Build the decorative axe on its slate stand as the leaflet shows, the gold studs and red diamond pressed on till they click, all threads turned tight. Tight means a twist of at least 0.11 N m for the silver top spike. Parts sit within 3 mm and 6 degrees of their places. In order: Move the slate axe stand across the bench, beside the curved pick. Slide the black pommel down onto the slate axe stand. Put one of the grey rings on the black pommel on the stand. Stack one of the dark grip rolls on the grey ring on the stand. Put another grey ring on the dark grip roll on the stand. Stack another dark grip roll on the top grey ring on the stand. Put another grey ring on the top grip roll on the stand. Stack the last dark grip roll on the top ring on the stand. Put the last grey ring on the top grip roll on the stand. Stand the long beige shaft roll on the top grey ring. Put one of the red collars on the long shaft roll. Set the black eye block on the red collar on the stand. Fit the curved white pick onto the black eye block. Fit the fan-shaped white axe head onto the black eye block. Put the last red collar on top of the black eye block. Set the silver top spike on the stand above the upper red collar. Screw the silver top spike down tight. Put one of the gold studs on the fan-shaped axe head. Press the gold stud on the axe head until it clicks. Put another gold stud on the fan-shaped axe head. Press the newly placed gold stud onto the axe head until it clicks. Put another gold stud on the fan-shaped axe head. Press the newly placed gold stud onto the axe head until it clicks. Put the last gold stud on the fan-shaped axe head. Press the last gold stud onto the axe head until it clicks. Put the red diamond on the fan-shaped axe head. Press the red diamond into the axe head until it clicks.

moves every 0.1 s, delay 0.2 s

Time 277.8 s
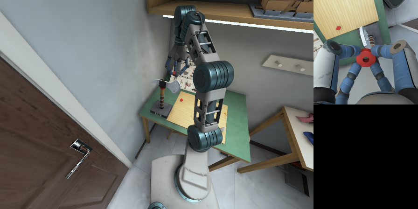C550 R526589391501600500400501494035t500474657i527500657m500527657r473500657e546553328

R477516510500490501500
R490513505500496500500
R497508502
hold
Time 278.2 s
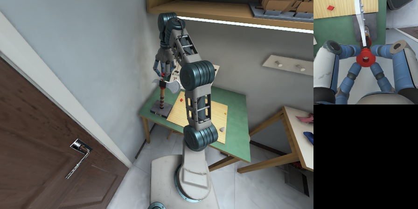C550 R515596395500600499403500477035t500474657i527500657m500527657r473500657e540556333

R500500500501499501500
hold
hold
hold
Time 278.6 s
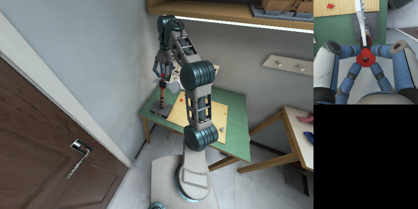C550 R515596396500600500403500476035t500474657i527500657m500527657r473500657e540555332

R499502500i495500498m500491496r505500498
R499504501500501499500
R500507501
R500509501
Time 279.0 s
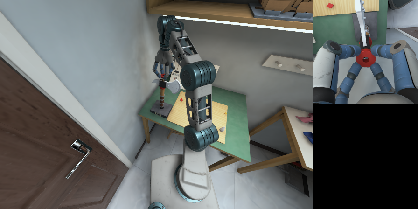C550 R514597396500600500403500477035t500474657i527500657m500527657r473500657e540555332

R500510500
R500510499
R500510500
R500509500
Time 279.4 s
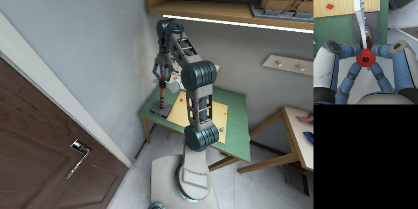C550 R514601396501600500403501477035t500474657i527500657m500527657r473500657e541555331

R500508500
R500506500t500503499i496500499m500493498r504500499
R500503500t500501500i499500500m500498500r501500500
Rt500499500i501500500m500501500r499500500
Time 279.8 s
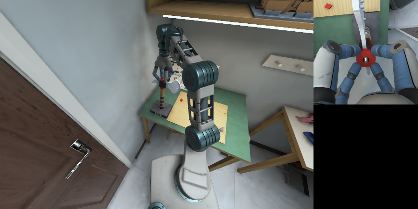C550 R514605396501600500403501477035t500474657i527500657m500527657r473500657e542555331

Rt500497500i503500500m500503500r497500500
R500501500499500500500t500495500i505500500m500505500r495500500
Rt500489500i510500500m500510500r490500500
R500500500t500492500i508500500m500508500r492500500
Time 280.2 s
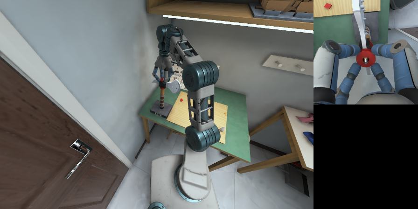C550 R514605396500600500403500477041t500470657i530500657m500530657r470500657e542555331

Ri505500500
hold
hold
hold
hold
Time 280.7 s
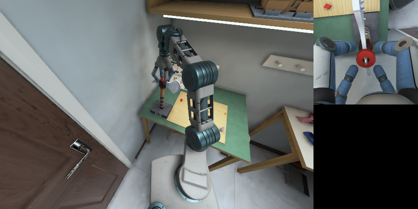C550 R514605396501600499403500477056t500463657i537500657m500538657r463500657e542555331

R502489499
R505477496500499500500t500504500i495500500m500495500r504500500
R512467490500497500500
R522464482500495500500t500504500r504500500
R535468473500496500500t500502499i496500499m500496499r504500499
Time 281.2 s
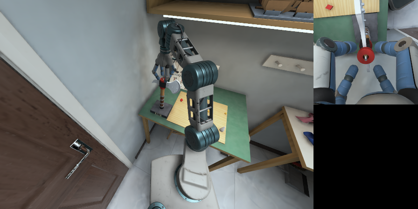C550 R517597394500600500403500475051t500465657i534500657m500535657r465500657e542554330

R544476467500497500500t500499500i500500501m500500501r499500500
R548487463500500500500t500503500i495500499m500495499r504500499
R550496463499503500500t500506498i491500497m500491497r508500497
R551506464499506500500t500508497i488500495m500488495r512500496
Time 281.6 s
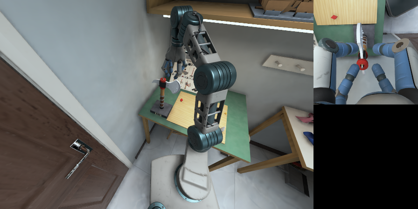C550 R533587381500600501404500472047t500467657i532500657m500532657r467500657e553549317

R551515466499507500500t500498501i504500501m500503501r498500501
R550523468500509500500
R549528471500509500500
R548532474499509500500
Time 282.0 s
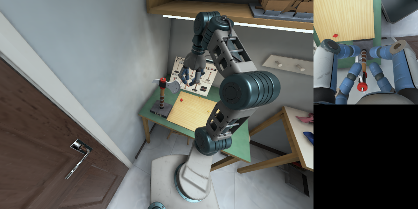C550 R555592366500600500402500481040t500469657i528500656m500528656r471500656e566546297

R547535477499509500500
R546538479500508500500
R546539481500507500500
R546541483500507500500
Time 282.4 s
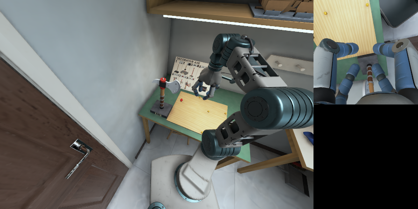C550 R574607356500600500400500494046t500467658i532500657m500532657r468500657e572546284

R545542485500507499500
R545543487500507499500
R544544488500506499500
R544545490501506499500
